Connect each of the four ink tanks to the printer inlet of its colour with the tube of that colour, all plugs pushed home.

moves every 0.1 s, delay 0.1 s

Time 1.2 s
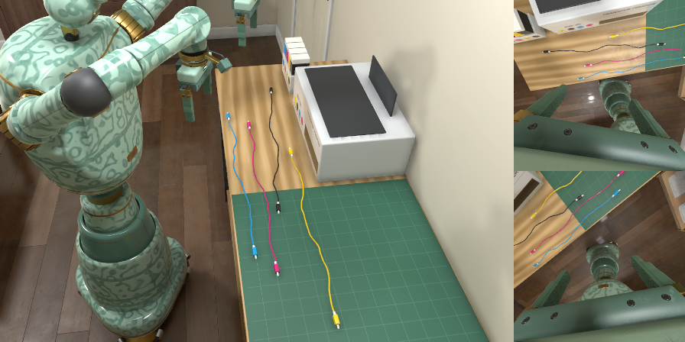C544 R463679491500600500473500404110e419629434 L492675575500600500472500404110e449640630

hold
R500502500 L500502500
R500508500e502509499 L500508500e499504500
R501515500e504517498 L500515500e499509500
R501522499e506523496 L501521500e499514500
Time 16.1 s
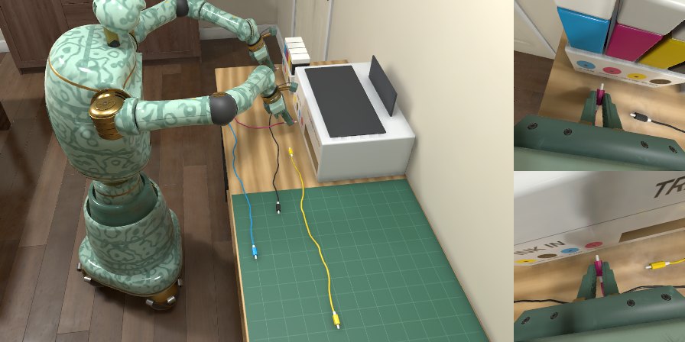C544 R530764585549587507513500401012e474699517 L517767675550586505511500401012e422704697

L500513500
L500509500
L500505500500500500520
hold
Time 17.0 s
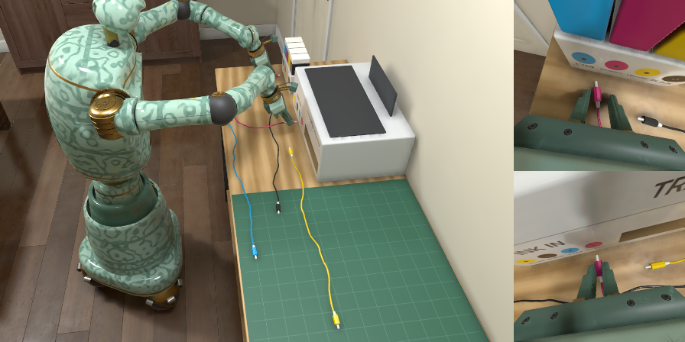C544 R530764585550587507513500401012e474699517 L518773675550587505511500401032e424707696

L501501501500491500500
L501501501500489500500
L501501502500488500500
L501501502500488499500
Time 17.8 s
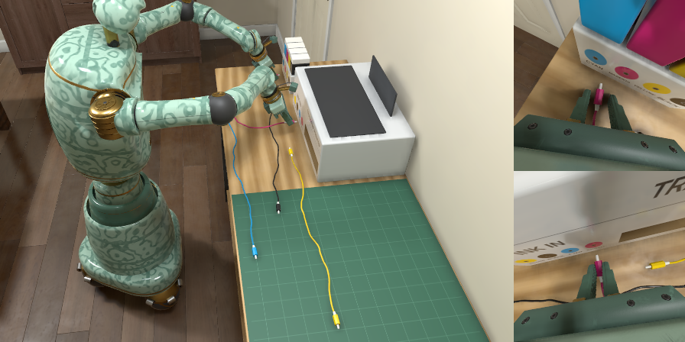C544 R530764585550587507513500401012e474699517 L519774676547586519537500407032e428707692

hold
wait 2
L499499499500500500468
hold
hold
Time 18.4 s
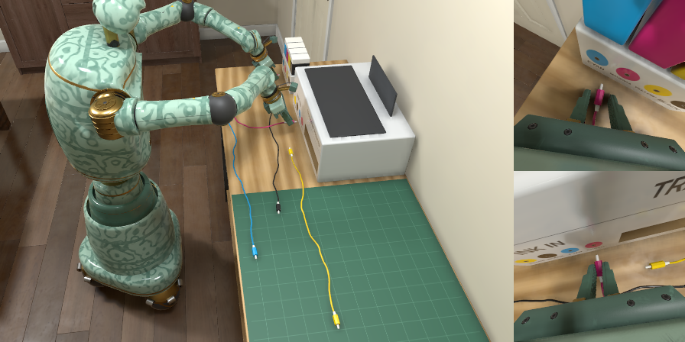C544 R530764585550587507513500401012e474699517 L519774676546586520539500408032e429707692

hold
hold
hold
R498478500500499500500 L499485500
R495456500500498500500 L498469500
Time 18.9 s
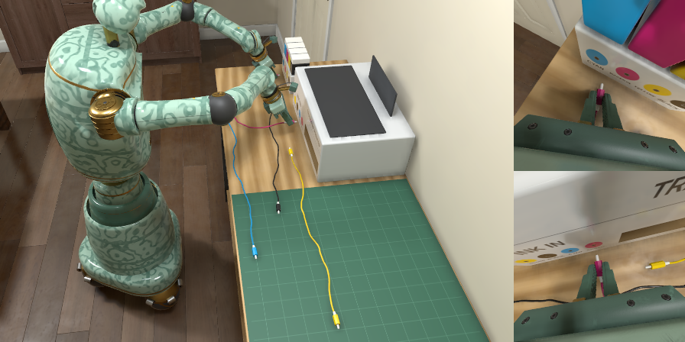C544 R530764585549587507513500401012e474699517 L519774676546587520539500408012e429707692

R493445499 L496454499
R493447499500499501500e495473494 L494447498e492474504
R493448500500498501500 L493443499501501500500e491471504
R492447500 L491439499
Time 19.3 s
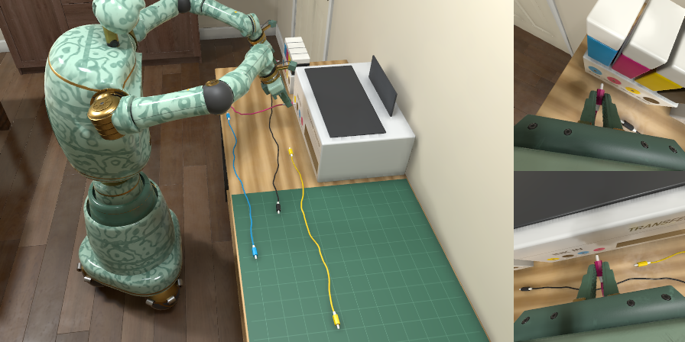C544 R527741584549587508515501401012e472688514 L517754675547586520539500408012e426699694

R490446499 L489437498500502500500
R488448499501500501500 L488437498500502501500
R486452499 L487438498501503501500
R485461498500501500500 L486442496501504500500
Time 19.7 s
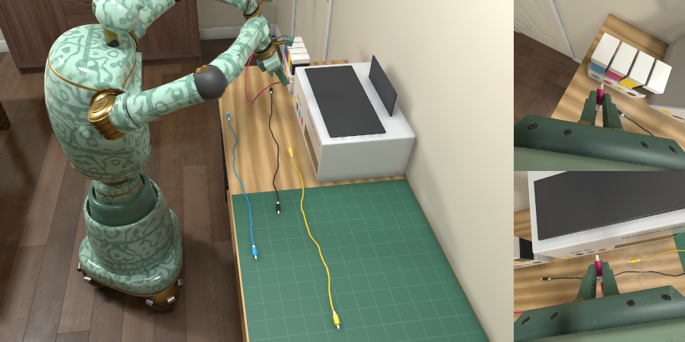C544 R523719584548587509516502401012e468675513 L513728675547586519536501407012e421688695

R486483498499502500500 L484456495500506500500
R489507498499503501500 L485476495500508501500
R498532499 L492508496499509501500
R506548500500502500500 L500534496499509501500e495514508
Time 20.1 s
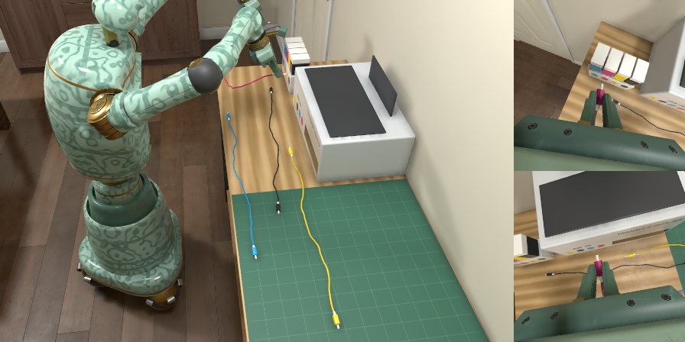C544 R518715583548587507513501401012e465670512 L506713673549586515526502404012e417681696

R510555501 L507551498499507500500
R511553501 L512557499500505500500
R512551501499500500500e510533504 L513557499500504500500
R512548501 L514555499500504500500
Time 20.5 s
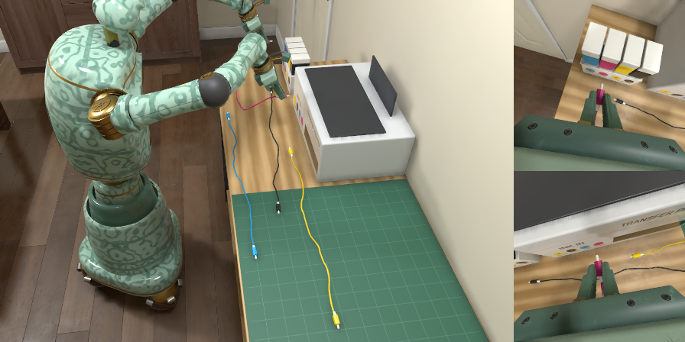C544 R522738584548587506512501401012e470681512 L510735672549587509517501401012e417689699

R511542501 L514548500499503499500
R510535501 L512542500499502499500
R509530500 L510535500500501499500
R507526500500499500500 L509529500500501499500
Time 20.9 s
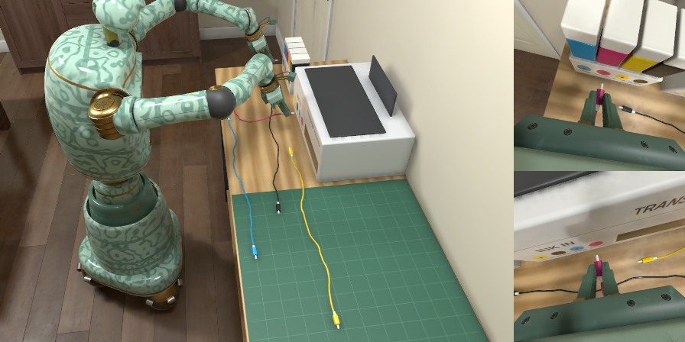C544 R527756584548588506512500401012e473693515 L516755672549587506513500401012e421699698

R505520500 L507521499500501500500
R503512500 L504513500500501500500
R501504500 L501506500
hold
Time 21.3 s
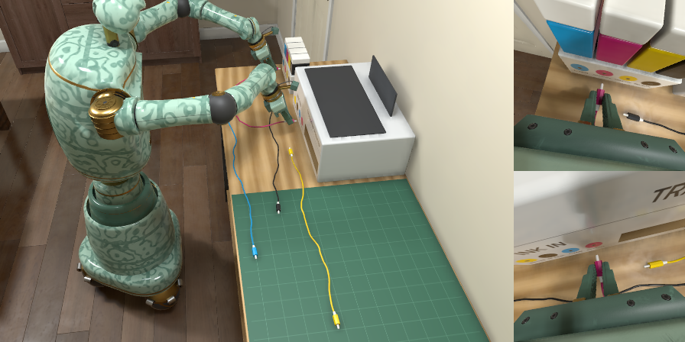C544 R530763584547588506513500401012e473699517 L519764672550587506512500401012e424704696

hold
hold
R505501501 L505498500
R510501502 L511497501
R512501502 L513498501
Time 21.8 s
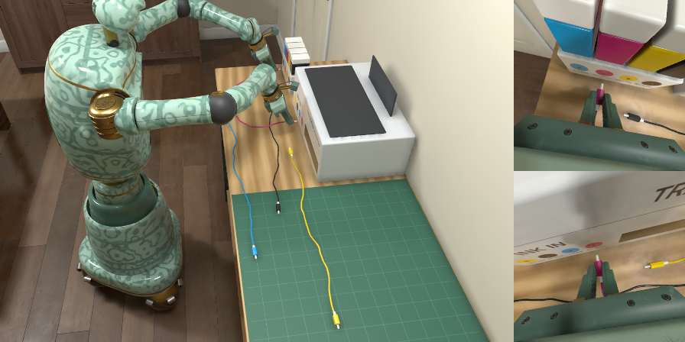C544 R530764585548588506513500401012e473699518 L519764672550587505511500401012e425704695

R512500502 L512499501
R511499501 L511499502
R511499501501500499500 L511499502500500499500
R514499501501500498500 L513499502500500498500
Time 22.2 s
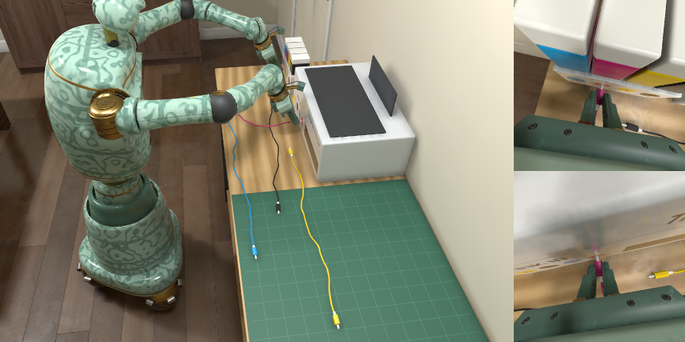C544 R535764586547588506513500401012e473701521 L524764673549587506512500401012e429705692

R516499502500500497500 L516499502501500497500
R518499502 L518499502501500496500
R519499502 L518499502
R518499502501499495500
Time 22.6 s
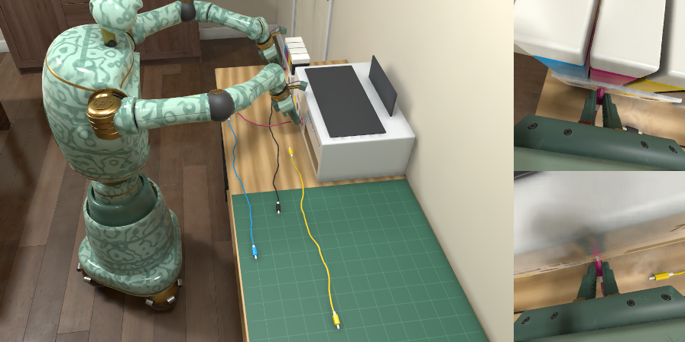C544 R536764586546589505512499401012e473702524 L526764673549587506511500401013e431706689

hold
hold
hold
R510499501 L511499502e499496501
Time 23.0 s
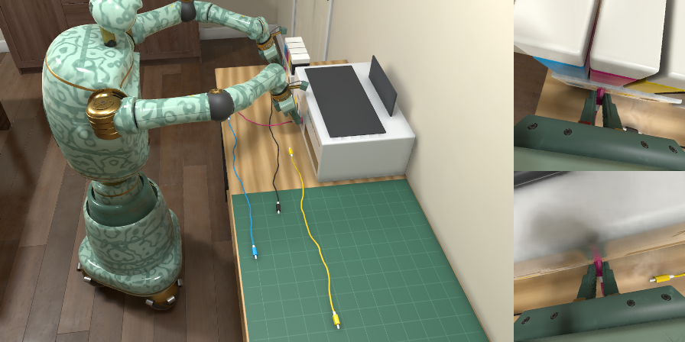C544 R537764586546588505512499401012e473702525 L526764673549587506512500401012e431706689

R506499500501499497500 L506499501500500497500
R502499500 L502499500500500498500
R499499499501500499500 L499499500
R499499499 L499498499500500499500
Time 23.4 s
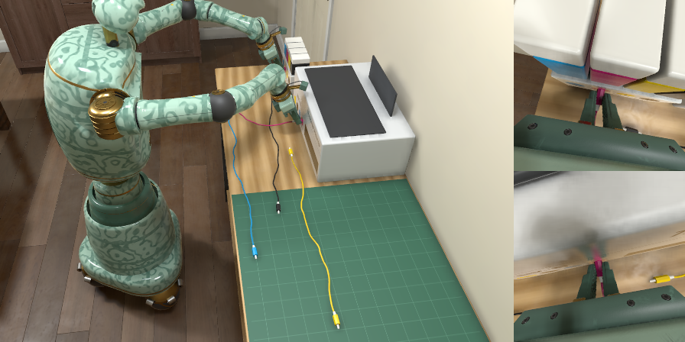C544 R537764586547588506513500401012e473702523 L526764673549587506512500401012e431704691

hold
hold
hold
hold
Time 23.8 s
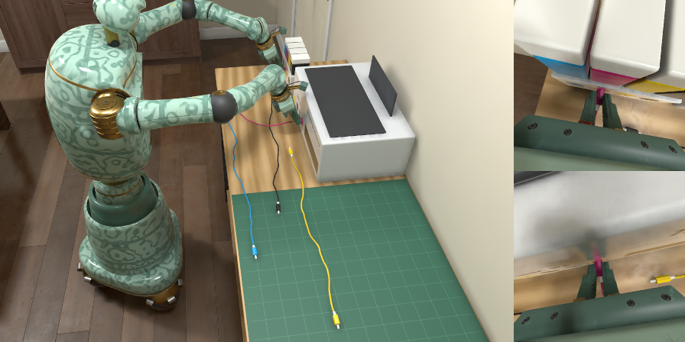C544 R537764586548588507513500401012e474701522 L526764673549587506512500401012e430704691

R499499499500500500520 L499498500500500500520
hold
hold
L499500500
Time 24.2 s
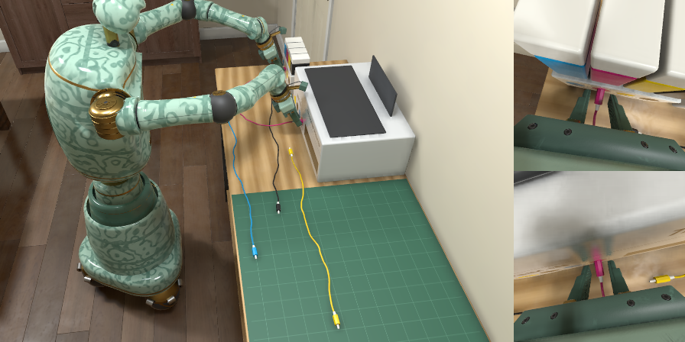C544 R537764586547588507513500401032e473701522 L526763673549587506512500401032e430704691

R495493498500501500500 L495493499
R488480495500502500500 L487481496500499500500
R483474484500505499500 L482474491500496501500
R482479469499510499500 L481478485501492502497
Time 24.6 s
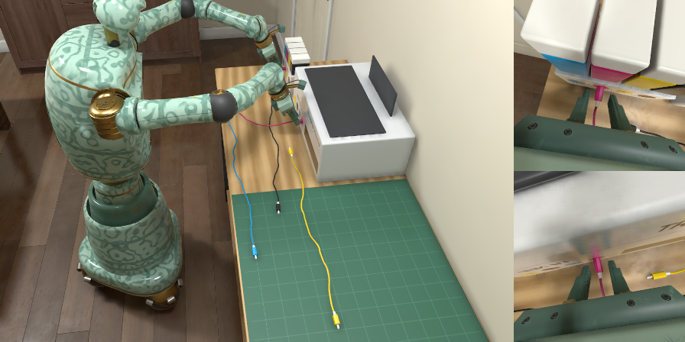C544 R535761585548588506512500401032e473698519 L524760672549587506512500401032e428703693

R484490453499516500500 L482487478501489504500
R485497441500521499500 L483494473502486506500
R484501434500524499500e493494456 L484498469502484506500
R484502432499525500500 L484498468501483506500
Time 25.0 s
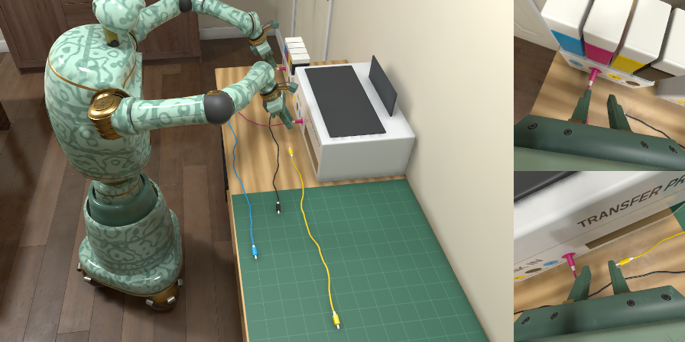C544 R528755567549587495491500400032e472691505 L516754664543589515527503404029e429696691

R484503432499525500500 L483499469501484506500
R484503433499525500500 L483501469501484505500e516482476
R483504433499525500500 L482501468501484504500e516482474
R483505432499525500500 L482501468501483503500
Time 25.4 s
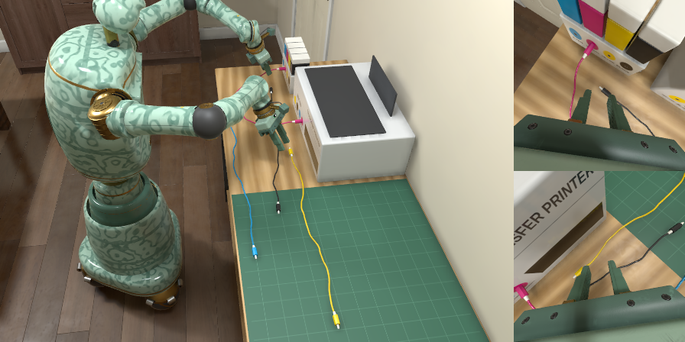C544 R521756539545586478456500410032e467689487 L509754651531592525549507413029e436690682

R483505432499525500500 L481503469500483503500
R483505433499525500500 L480503469500483502500
R481505433499525500500 L479504468501482501500
R481505433500525501500 L477505467501481501500
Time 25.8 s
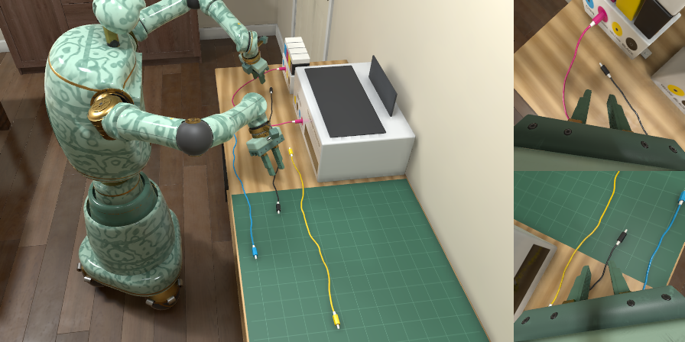C544 R515758510535586463427500431032e459689471 L501755637520592533569511428029e442684671

R482505434500524501500 L476506467501480500500
R482506434500524500500 L474506467502478499500
R482506435499524500500 L472507468503477498500
R482505436500523500500 L470508467504477497500
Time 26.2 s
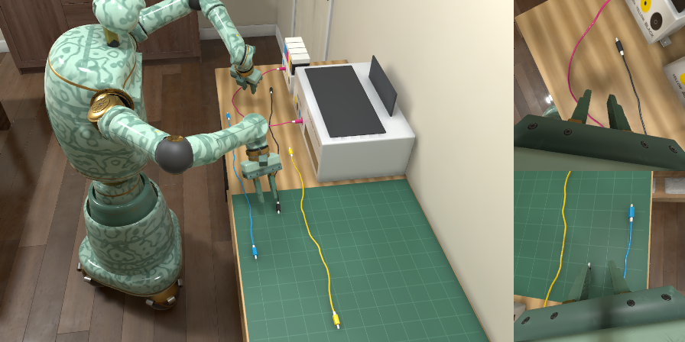C544 R507761482520587454408500461032e448692458 L490758623509591540587512452029e447679656

R483504440500522500500 L469509468504477497500e497473442
R484504445500520500500 L470508471505478497500e486462423
R488503455500515500500 L476505477505481497500e482471429
R492502469500510500500 L483503484503486498500e486486451
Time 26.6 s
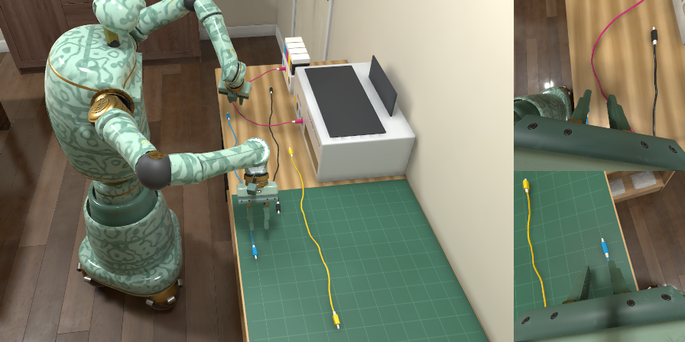C544 R501763457504587451400500492032e438696449 L477762610498588548598511484029e446669631

R496500485499506500500 L491502493501493499500e491494473
R498499496 L496501498e496497491
L498501500500499500500
L500499500
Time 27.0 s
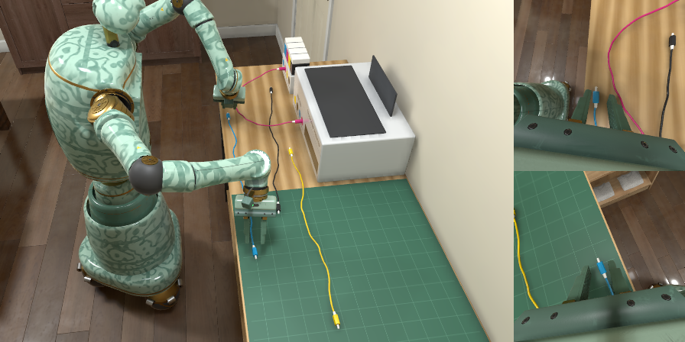C544 R498764448499587450400500502032e435697447 L473763606494586550600508498029e441665617

hold
hold
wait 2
L499500501
hold
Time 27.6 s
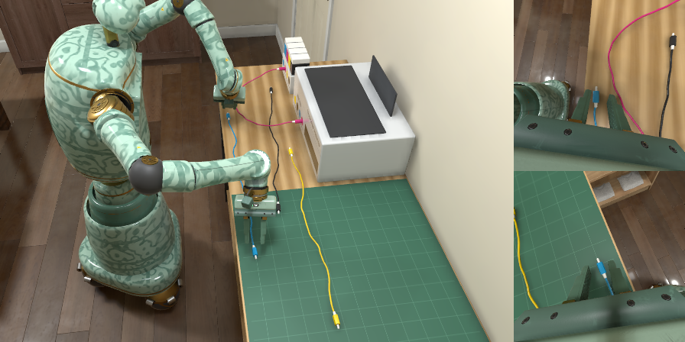C544 R498764448499587450400500502032e435697447 L473763606493586550600508499029e441665617

hold
hold
R499510500500499500500 L497511500
R499521500500498500500 L495522500500501500500e505512492
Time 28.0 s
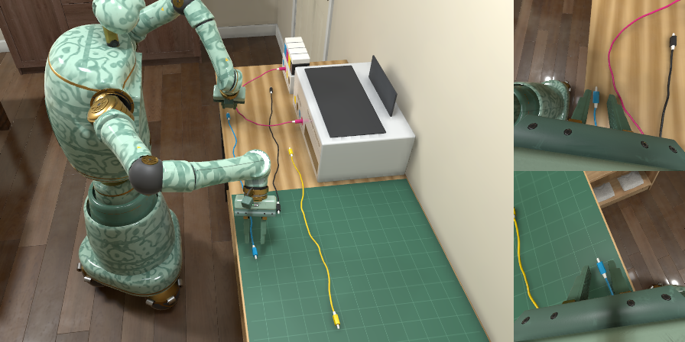C544 R498764448499587450400500502032e435697447 L473764606494586550600508499029e441665617

R500525500500498500500 L495525499e505513491
R500520500 L498520499e503510492
R499513500 L499514500
R499507500 L499508501
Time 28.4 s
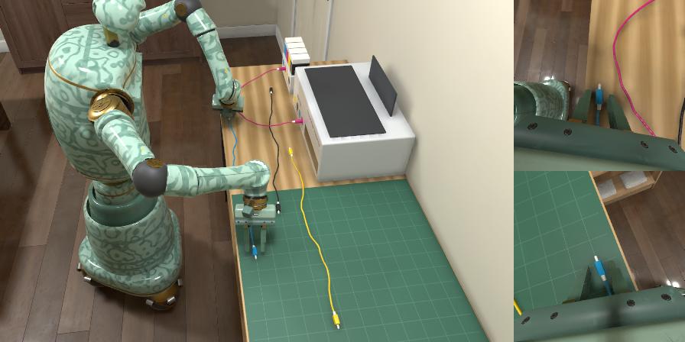C544 R498774448500587450400500500032e436700448 L471774606494586550600509498029e443670614

hold
R499500500
hold
R499500500500500500468 L500500500500500500470
hold
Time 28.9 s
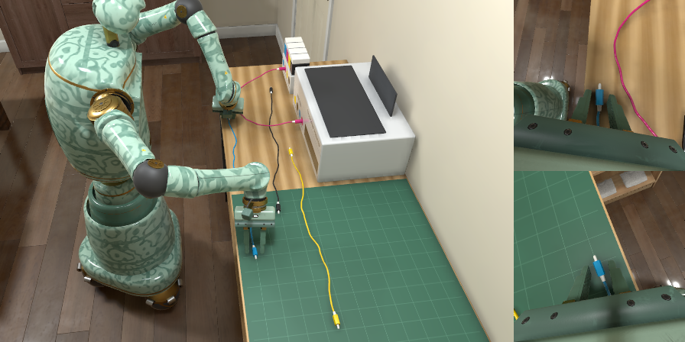C544 R498775448500587450400500500032e437701448 L471775606494586550600508498030e444671613

hold
R500499500 L499500500
hold
hold
hold
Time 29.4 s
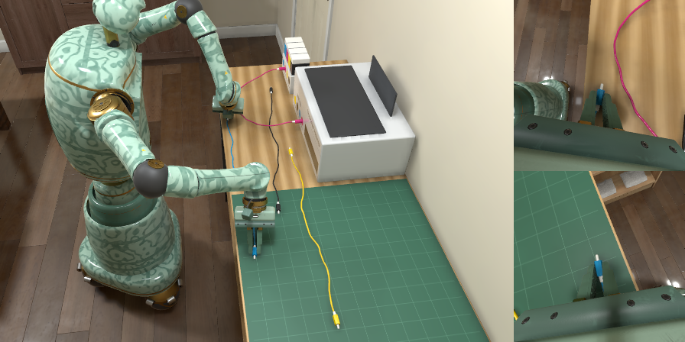C544 R498775448500587450400500500012e437701448 L471775606494586550600508498013e444671613

R501488505500499500500 L501489502499501500500
R502476512500496500500 L503477505498503500500e497485519
R504472526500492500500 L507471512497508500500e499484536
R507474538500488501500 L511472519496512501500e500487547
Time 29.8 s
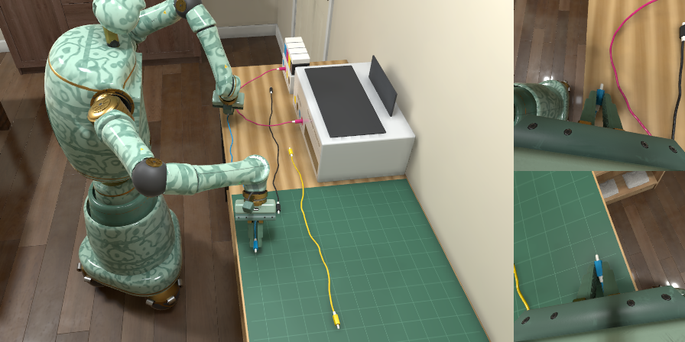C544 R499769451502587450400500496012e436699448 L472769607496587549599508494013e443668617

R510476549500485501500 L516475525495515501500e498489548
R511477555500483501500 L518476527495517501500
R510479558500481501500 L516478528495518501500
R510481559501481501500 L515481529496519501500
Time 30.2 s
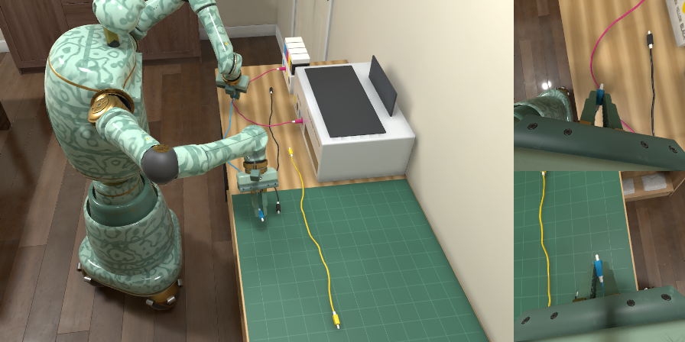C544 R503759473513587452404499473012e442693453 L479758617505591542595508470013e442662637

R509484560501481500500 L516484530496519501500
R509486560501480500500 L516487531497519501500e491507547
R508488561501480500500 L515490531498519500500e491517553
R508490561501480500500 L516493532499519499500e492526552
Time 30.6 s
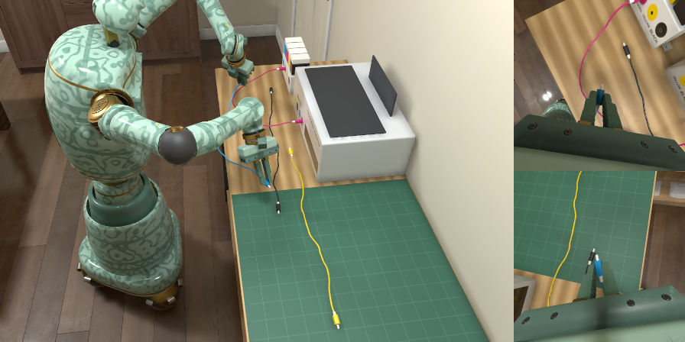C544 R507752499525587458416498446012e452687463 L486751630515593533582507444012e438662657

R508493562501479500500 L516496533499518499500
R509496562501479500500 L516498534499518499500
R509498562501479500500 L516500534500518498500
R510500563501479500500 L516503534500517498500
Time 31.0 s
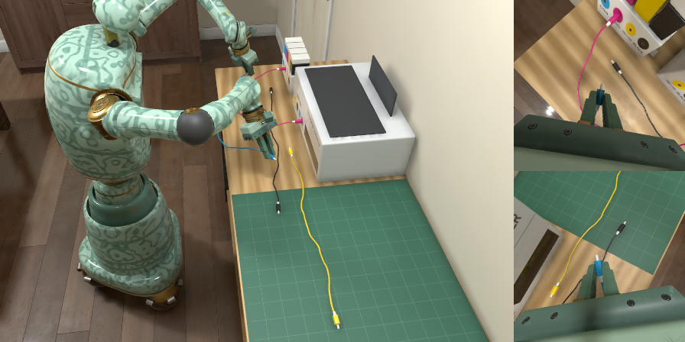C544 R511750525537587468436498423012e461684477 L494750644524593526564505423012e433671676

R511504563501479500500 L517506534500517497500
R512506562501479499500 L518508534500517497500
R513509561501479499500 L518509534501516496500
R514511561501479499500e512516538 L518511533501515496500
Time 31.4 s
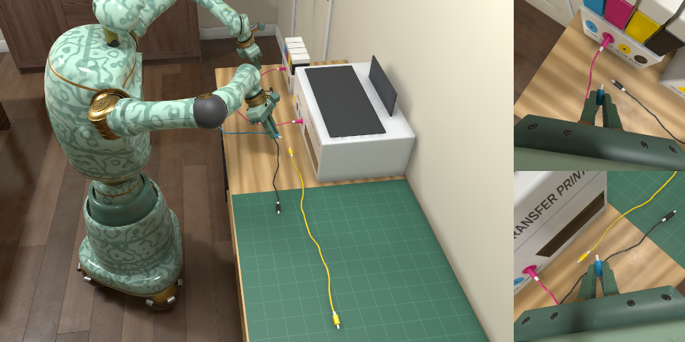C544 R515752552545587481463499407012e468685494 L501753659534592518543502410012e427681689

R515513560501479499500 L519512533501514495500
R516515558501480499500 L520513533501513495500
R516515554501482499500 L519513530500511495500
R516515547501484499500 L517513526500510495500
